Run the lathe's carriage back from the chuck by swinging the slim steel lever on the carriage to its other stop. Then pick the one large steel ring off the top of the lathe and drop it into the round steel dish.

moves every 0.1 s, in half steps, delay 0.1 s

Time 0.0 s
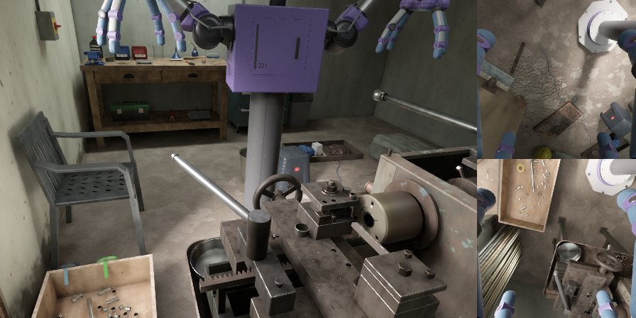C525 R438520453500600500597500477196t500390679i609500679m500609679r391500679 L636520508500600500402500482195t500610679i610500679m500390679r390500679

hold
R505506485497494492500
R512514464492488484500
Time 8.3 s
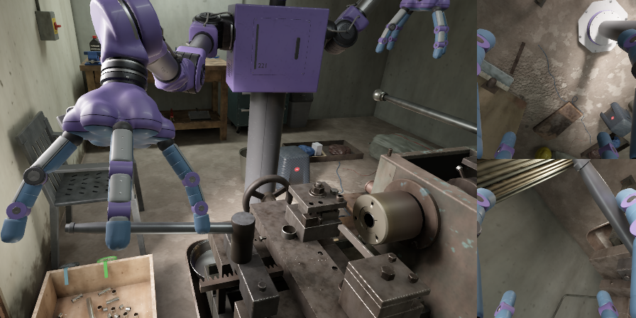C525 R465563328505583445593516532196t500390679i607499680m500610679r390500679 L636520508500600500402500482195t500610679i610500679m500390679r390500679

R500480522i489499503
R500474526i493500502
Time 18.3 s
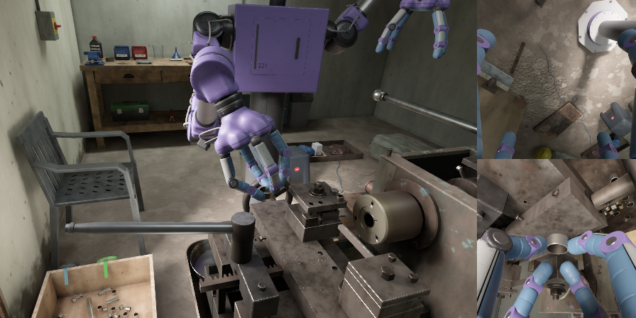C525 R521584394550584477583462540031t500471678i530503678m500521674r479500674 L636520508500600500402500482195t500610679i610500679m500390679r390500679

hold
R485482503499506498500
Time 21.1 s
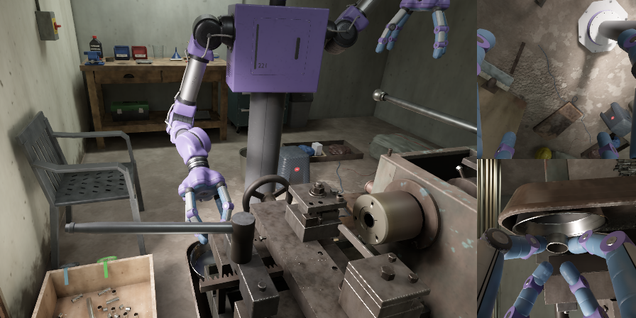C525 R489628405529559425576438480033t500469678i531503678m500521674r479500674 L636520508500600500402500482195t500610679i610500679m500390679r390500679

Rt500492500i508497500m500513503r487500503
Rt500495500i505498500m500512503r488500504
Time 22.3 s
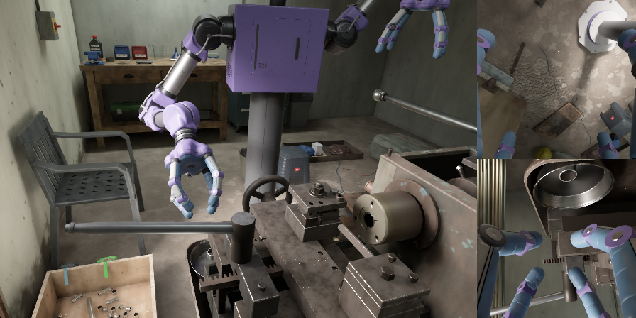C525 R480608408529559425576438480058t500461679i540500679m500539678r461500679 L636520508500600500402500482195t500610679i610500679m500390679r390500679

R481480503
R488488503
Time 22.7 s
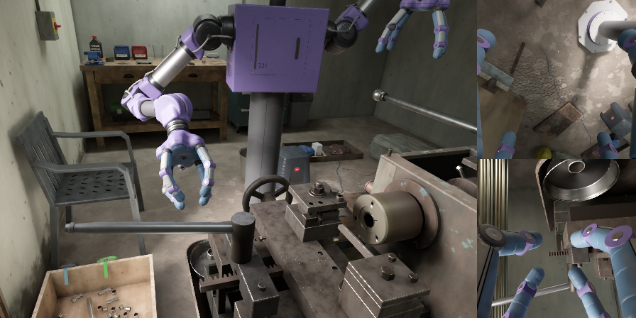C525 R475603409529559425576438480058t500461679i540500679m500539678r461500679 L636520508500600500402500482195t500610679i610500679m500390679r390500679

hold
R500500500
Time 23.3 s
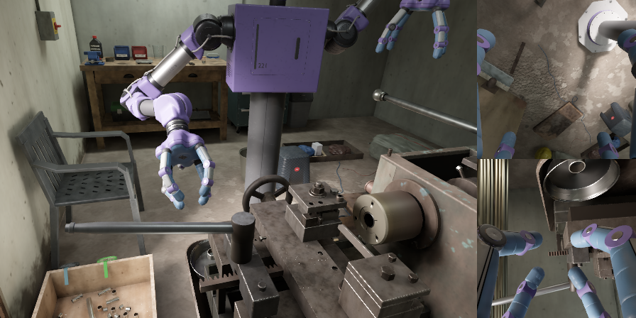C525 R475603409529559425576438480058t500461679i540500679m500539678r461500679 L636520508500600500402500482195t500610679i610500679m500390679r390500679

hold
hold
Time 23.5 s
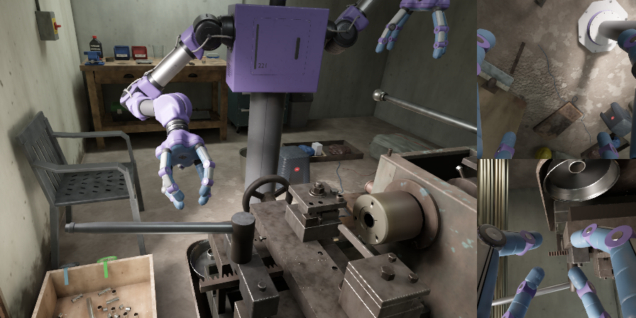C525 R475603409529559425576438480058t500461679i540500679m500539678r461500679 L636520508500600500402500482195t500610679i610500679m500390679r390500679

done
